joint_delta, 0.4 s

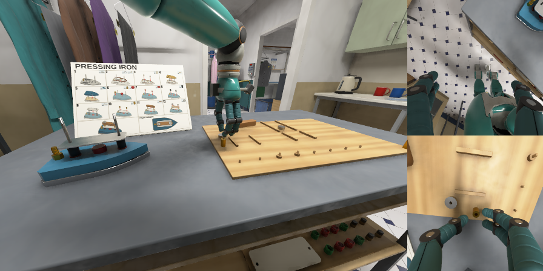R joints 110 -3 117 119 93 82 -64, 358 -421 65, -1 0 -100, -86 50 1, 24, tips 0 -21 145, 12 20 147, -12 20 147. L joints 102 64 -44 119 -62 112 -4, 338 155 307, 0 0 -100, 0 -100 0, 126, tips 0 75 145, 12 -74 147, -12 -74 147. Torso joints 466. Base. Head -52 23. Camera 165 -73 211, 57 -72 -39, -78 -62 0

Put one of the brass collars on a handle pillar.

R487493512496520492499501t500500500i500500500m500500500 B500500500 E501500
